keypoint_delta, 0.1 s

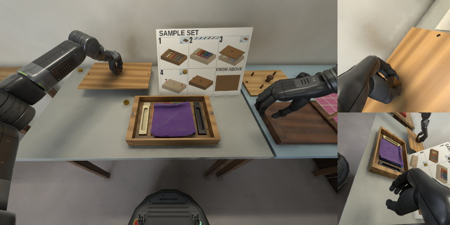R 321 319 237, 0 100 0, -94 0 34, 21, tips 15 29 124, 21 65 125, 4 65 125, -12 65 122, -28 67 110. L -270 393 572, -9 99 10, -29 6 -95, 16, tips 15 -30 124, 21 -60 126, 4 -61 125, -13 -54 122, -27 -56 110. Base. Head 0 43. Camera 471, 0 80 60, 100 0 0

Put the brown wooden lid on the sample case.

R500500500505500499496501502t500500500i500500500r500500500l500500500 L501462490504499515495501486t501489497i499508497m500504498r500500500l500500500 B500500500 E499500
